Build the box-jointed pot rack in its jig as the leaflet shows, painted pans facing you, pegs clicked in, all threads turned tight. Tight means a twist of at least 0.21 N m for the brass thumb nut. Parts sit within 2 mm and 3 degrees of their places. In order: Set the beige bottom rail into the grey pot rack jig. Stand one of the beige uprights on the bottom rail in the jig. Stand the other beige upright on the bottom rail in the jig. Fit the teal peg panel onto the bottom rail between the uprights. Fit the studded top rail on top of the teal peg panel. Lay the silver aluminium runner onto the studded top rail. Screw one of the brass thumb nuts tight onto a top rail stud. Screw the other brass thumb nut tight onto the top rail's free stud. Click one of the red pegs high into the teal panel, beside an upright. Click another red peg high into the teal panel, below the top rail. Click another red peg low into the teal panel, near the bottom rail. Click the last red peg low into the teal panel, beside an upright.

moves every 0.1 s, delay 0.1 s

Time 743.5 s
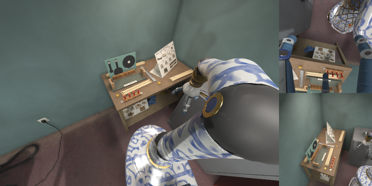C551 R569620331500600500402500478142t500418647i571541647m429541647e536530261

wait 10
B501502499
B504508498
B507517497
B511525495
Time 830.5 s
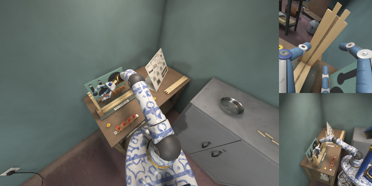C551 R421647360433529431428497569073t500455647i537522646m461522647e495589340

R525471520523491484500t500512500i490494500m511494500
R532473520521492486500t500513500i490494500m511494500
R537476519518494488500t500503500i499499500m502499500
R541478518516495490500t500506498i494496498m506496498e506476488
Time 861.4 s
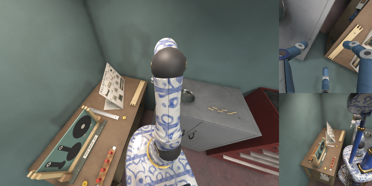C551 R536627388504599511404501528093t500445646i547527647m453527647e520539304

hold
hold
hold
hold
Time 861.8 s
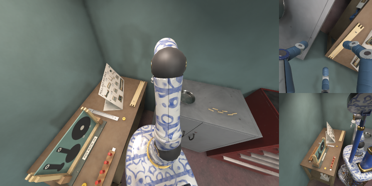C551 R536627388504599511404501528093t500445646i547527647m453527647e520539305

hold
R492512505
R482525511499500500500
R476534515498500501500
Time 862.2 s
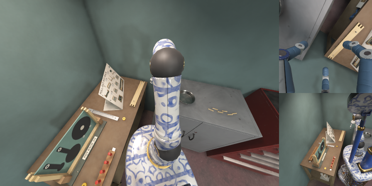C551 R533631390504599510404501528093t500445646i547527647m453527647e519540307

R473538517498501501500
R472540517
R472540517499500501500
R472539517499500501500
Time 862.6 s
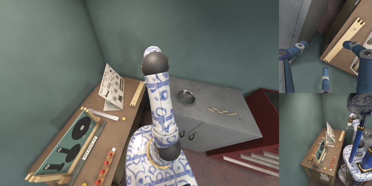C551 R521648397503600507404501529093t500445646i547527647m453527647e513548318

R473540517499500501500
R472540517499500501500
R472540517499501501500e484534522
R472540517499501501500
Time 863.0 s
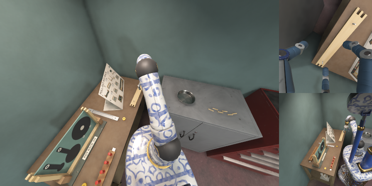C551 R509666404502600504404501529093t500445646i547527647m453527647e507561329

R472539518499500501500
R473539518499500501500
R473539517
R476534515500501501500
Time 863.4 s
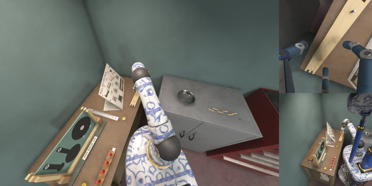C551 R496684412502600501405501530093t500445646i547527647m453527647e502579339

R482526511
R491514507500500501500
R497503502
hold
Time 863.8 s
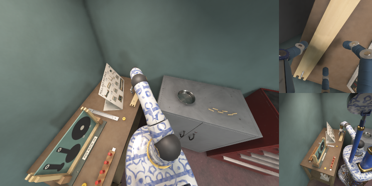C551 R490694416501600500405501531093t500445646i547527647m453527647e500594344

hold
hold
hold
R505512500
R509525499500501500500
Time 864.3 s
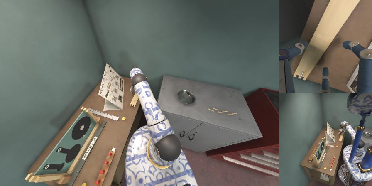C551 R490694416500600500405500531093t500445646i547527647m453527647e500593344

R507526499
R503520500t500503500i498499500m502499500
R501511500i497498500m503498500
Rt500508500i490494499m510494499
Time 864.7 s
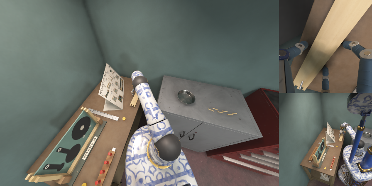C551 R492704415501600500405500531093t500446646i547527647m453527647e501600346

R501500499t500502500i498499500m502499500
Rt500499500i502501500m498501500
hold
Rt500503500i497498500m503498500
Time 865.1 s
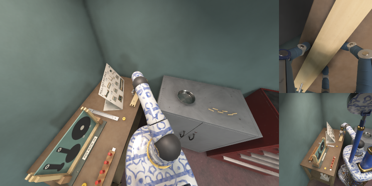C551 R493705415501600500405500531081t500451647i542524647m458524647e501600346

Rt500505500
Rt500505500
Rt500505500i496498500m504497500
Rt500505500i496498500m504497500
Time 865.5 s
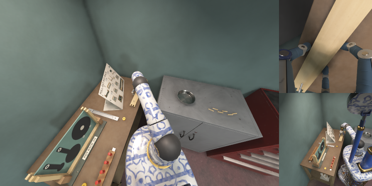C551 R493705415501600500405500531078t500453647i541523647m459523647e501600346

Rt500499500i496497500m500500499
Rt500499500i496497500m499500500
Ri496497500
Ri496497500
Rt500504500i497497499m504498500
Rt500510498i490493497m512493498
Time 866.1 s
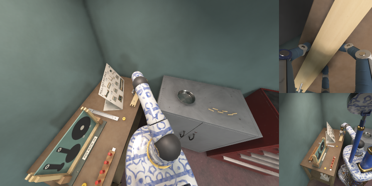C551 R493705415501600500405500531074t500453647i536521647m460523647e501600346

Rt500516497i484490495m518490496
R500498500t500516497i484489495m516490496
R500491500t500520496i487487495m512488496
R500483500i492487497m506488498
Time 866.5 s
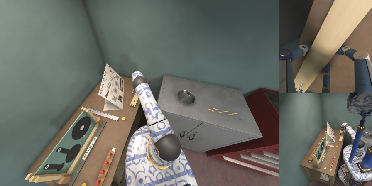C551 R493704415501600500405500531059t500455646i526520645m473520645e501600345

R500477500t500518496i494485497m503488498
R500476499i495485497
R500484500i496484496m503487497
R500494500500500500500
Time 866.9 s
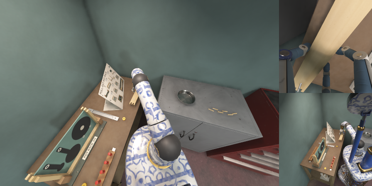C551 R492695415500600501405500531058t500454646i525520645m473519645e501593344

Ri497484497m502488498
hold
R499498498t500520496i498484497m500488498
R493492487e490485492
